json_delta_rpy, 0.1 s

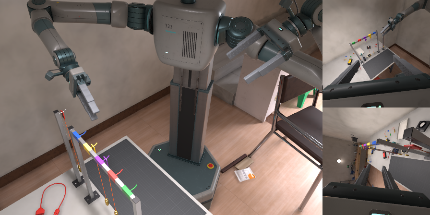R 611 -154 429, 48 75 -44, -18 -41 -90, 44. L 426 294 628, 43 -66 -61, -83 -56 1, 128. Base. Camera 1194 354 1089, -70 -30 -65, -39 92 0

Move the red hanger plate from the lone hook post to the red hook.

{"right": {"position": {"x": -5.4, "y": -11.8, "z": 1.6}, "rotation": {"roll": -6.5, "pitch": 0.9, "yaw": -0.5}}}
